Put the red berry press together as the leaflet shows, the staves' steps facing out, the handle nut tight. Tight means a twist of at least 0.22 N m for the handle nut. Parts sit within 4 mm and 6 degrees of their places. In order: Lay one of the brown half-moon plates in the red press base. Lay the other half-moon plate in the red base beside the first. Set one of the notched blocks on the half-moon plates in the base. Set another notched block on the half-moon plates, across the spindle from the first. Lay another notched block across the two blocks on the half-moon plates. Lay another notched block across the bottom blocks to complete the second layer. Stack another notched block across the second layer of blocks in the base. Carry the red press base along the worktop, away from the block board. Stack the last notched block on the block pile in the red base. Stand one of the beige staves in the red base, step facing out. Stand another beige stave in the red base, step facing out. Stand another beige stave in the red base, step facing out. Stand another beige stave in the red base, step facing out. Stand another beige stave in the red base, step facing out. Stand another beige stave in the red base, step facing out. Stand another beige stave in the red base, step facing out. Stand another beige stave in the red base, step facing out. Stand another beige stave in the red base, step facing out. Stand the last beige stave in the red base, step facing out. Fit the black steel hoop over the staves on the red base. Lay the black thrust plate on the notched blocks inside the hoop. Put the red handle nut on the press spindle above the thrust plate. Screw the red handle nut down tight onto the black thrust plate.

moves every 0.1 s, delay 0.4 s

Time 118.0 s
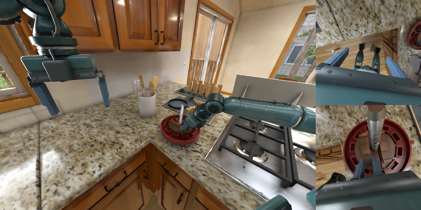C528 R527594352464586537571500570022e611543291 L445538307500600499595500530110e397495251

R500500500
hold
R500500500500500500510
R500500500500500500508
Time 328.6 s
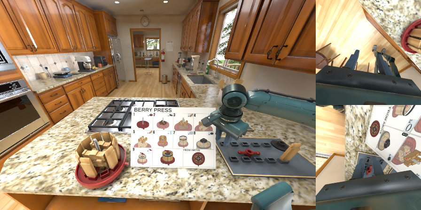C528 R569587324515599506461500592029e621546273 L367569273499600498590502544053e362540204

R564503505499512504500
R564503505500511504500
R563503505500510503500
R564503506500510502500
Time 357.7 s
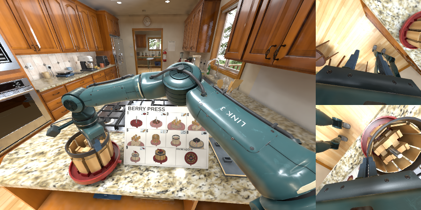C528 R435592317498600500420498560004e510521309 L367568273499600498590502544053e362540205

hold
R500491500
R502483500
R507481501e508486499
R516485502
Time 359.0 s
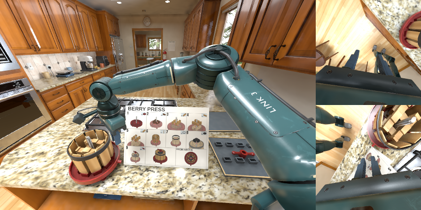C528 R457584320497600500431498572016e529512313 L367569273499600498590502544053e362540204

R563505509498532503500e564503485
R563506510498534504505e567515483
R562507510499535504500e569530481
R563508510500536504505e566536475
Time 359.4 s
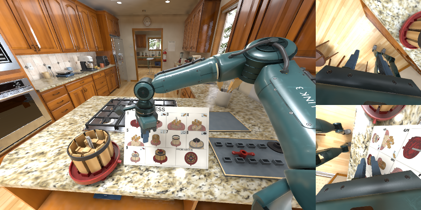C528 R484585324492600499464498593017e557508313 L367569273499600498590502544053e362540204

R563508511500537504500e561540469
R563508512501537504505e555541463
R563508512501538503500e547543460
R564508512502539503506e540542456
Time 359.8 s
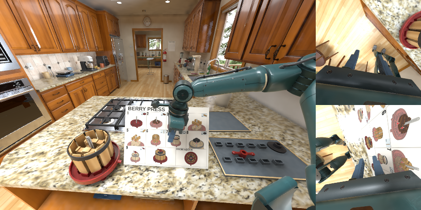C528 R515588329486599504521499598031e593519303 L367569273499600498590502544053e362540204

R565509513503539503500e532538455
R566509513503539502505e524535456
R566509513503538501500
R566510513504538501505
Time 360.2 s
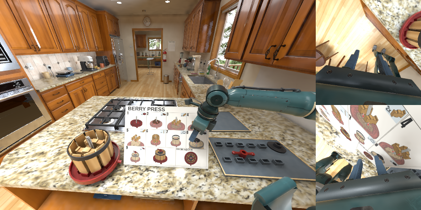C528 R538591334485598513565500576040e610532291 L367569273499600498590502544053e362540205

R566510513504538500500e508526468
R567510512504538500504
R567510512504537499500
R568511512504535498500
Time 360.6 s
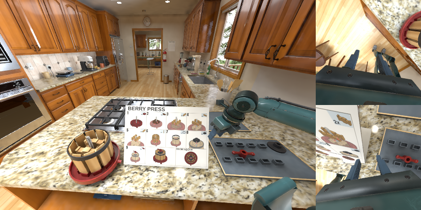C528 R566594339492596525596500529051e621548272 L367568273499600498590502544053e362540205

R568511512503534498500e501507490
R569511511503533498500e500505496
R567512510503531498500e500500500
R567513510503529497500e500496504
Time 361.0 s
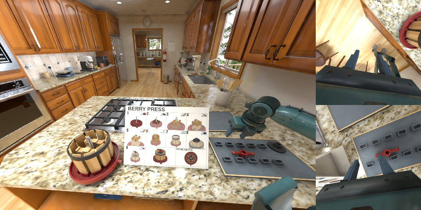C528 R595599343508595531597500475056e624557260 L367569273499600498590502544053e362540205

R566513510502526497500e499494511
R568513510502525497500e499487515
R567514510501521497500e498480520
R565515510501516497500e496478526
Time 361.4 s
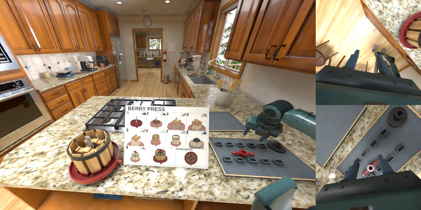C528 R626605347526593528572501430056e624558258 L367568273499600498590502544053e362540205

R559516510501509498500e494481529
R551516509e491484530
R536515507e491490526
R522512506e492495520
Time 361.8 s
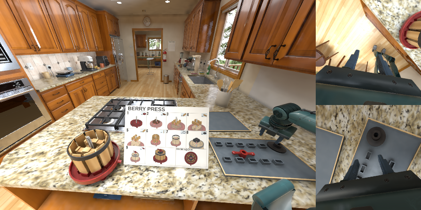C528 R651610350535591520549500413056e623554263 L367568273499600498590502544053e362540205

R510507504e495499511
hold
hold
hold
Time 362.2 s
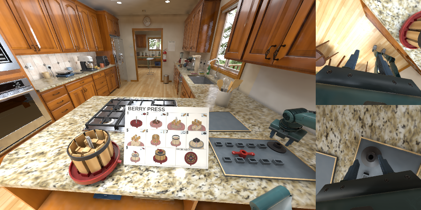C528 R670618353537591519545500411056e619547277 L367568273499600498590502544053e362540205

R500508498500500499500
R501516496499500498500
R501518496
R501514499500500499468
R500508500
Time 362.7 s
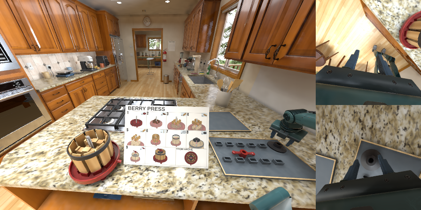C528 R671618353537591519545500411056e619547278 L367568273499600498590502544053e362540205

hold
hold
hold
hold
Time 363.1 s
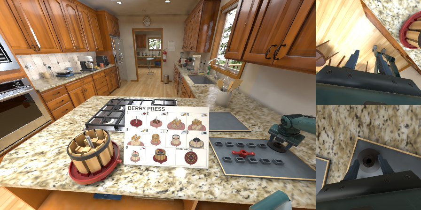C528 R671625352539590518545499411056e618547279 L367568273499600498590502544053e362540205

hold
hold
R500499500
R499491500
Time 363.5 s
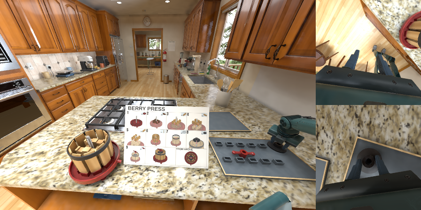C528 R671626352539590519545499411036e618547279 L367568273499600498590502544053e362540205

R496481499
R487470495
R478462491500499501500e512504468 Le501500500
R465458490500495501500e512506465
